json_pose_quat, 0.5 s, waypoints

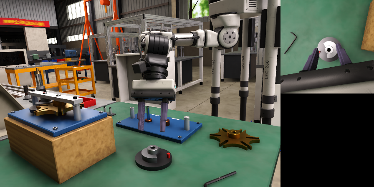R 835 272 895, 33 31 -89, 70 -71 1, 46. Base. Camera 1079 691 1091, -45 -87 -22, -88 47 -7
{"arm": {"position": [0.835, 0.272, 0.895], "rotation": [0.084, -0.900, -0.370, -0.216], "gripper": 0.046}, "base": [0.000, 0.000, 0.000]}

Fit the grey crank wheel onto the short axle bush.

{"arm": {"position": [0.834, 0.271, 0.840], "rotation": [0.084, -0.900, -0.368, -0.216]}}
